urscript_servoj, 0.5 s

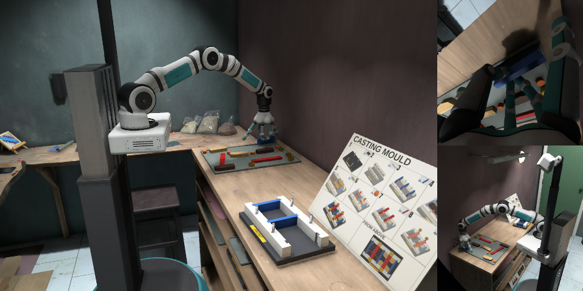R joints -34 63 61 0 56 109, 633 392 45, 0 0 -100, 27 -96 0, 9, tips 0 -13 146, 97 -31 142, 7 10 146, -7 10 146, -100 -32 140. Torso joints 713. Base. Camera 295 -1234 584, 6 94 -33, 100 -7 -3
servoj([-0.5986, 1.0913, 1.0612, 0.0004, 0.9847, 1.8992])
rq_move(241)
set_thumb([0.000, -0.013, 0.146])
set_index([0.097, -0.031, 0.142])
set_middle([0.007, 0.010, 0.146])
set_ring([-0.007, 0.010, 0.146])
set_little([-0.100, -0.032, 0.140])
set_torso([0.713])
set_base([0.000, 0.000, 0.0000])

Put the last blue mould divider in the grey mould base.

servoj([-0.4517, 0.8100, 1.4174, -0.0017, 0.9099, 1.5466])
rq_move(255)
set_thumb([0.000, -0.001, 0.139])
set_index([0.094, -0.030, 0.144])
set_middle([0.002, 0.000, 0.140])
set_ring([-0.002, 0.000, 0.140])
set_little([-0.095, -0.031, 0.143])
set_base([0.000, 0.000, -0.0001])
